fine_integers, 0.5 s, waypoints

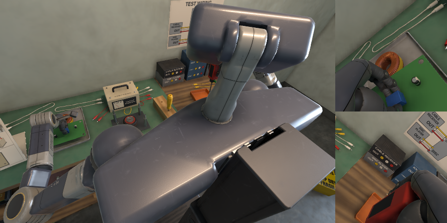R 396 -373 321, 0 0 -100, 100 0 0, 36, tips 16 13 124, 20 64 127, 4 64 126, -13 55 122, -28 56 109. L 556 402 61, 0 -1 -100, -100 0 0, 14, tips 15 -30 124, 24 -59 126, 6 -60 125, -10 -43 56, -22 -41 51. Base. Camera -118 230 789, 57 -38 -73, -48 -87 8
39613,-37331,32089,-22180,-22215,57,3580,1551,1297,12419,2020,6391,12656,419,6363,12637,-1343,5488,12152,-2766,5636,10928,55620,40244,6141,22146,-22245,109,1446,1541,-3012,12409,2427,-5926,12595,610,-5991,12472,-1038,-4318,5568,-2191,-4145,5087,0,0,0

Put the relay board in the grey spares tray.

39611,-37284,32199,-22177,-22211,63,2083,1801,4897,11516,1977,4080,11813,488,5058,12034,-1347,5499,12153,-2764,5632,10929,55490,40404,2877,22176,-22115,447,57,1879,-5212,11619,2203,-4666,12177,598,-5126,12041,-1061,-4350,5546,-2133,-4098,5173,-7,20,0
